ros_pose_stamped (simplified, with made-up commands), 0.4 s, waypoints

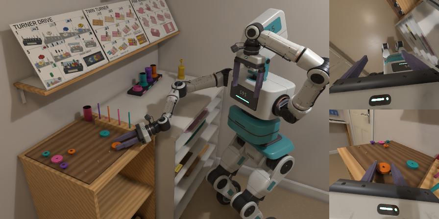R 797 -168 32, 93 -21 -31, -22 -98 0, 51. L 275 134 351, 0 0 -100, 0 -100 0, 128. Base. Camera 1142 981 876, -42 -77 -48, -88 47 0
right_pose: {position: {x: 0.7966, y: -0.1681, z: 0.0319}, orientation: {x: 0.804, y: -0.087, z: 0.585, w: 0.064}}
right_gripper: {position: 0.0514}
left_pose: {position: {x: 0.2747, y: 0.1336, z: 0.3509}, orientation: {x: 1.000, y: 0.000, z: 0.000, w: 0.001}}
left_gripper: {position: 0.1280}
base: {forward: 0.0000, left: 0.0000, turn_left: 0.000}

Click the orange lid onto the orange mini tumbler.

right_pose: {position: {x: 0.7961, y: -0.1682, z: 0.0483}, orientation: {x: 0.804, y: -0.087, z: 0.584, w: 0.064}}
right_gripper: {position: 0.0402}
left_pose: {position: {x: 0.2746, y: 0.1335, z: 0.3509}, orientation: {x: 1.000, y: 0.000, z: 0.000, w: 0.001}}
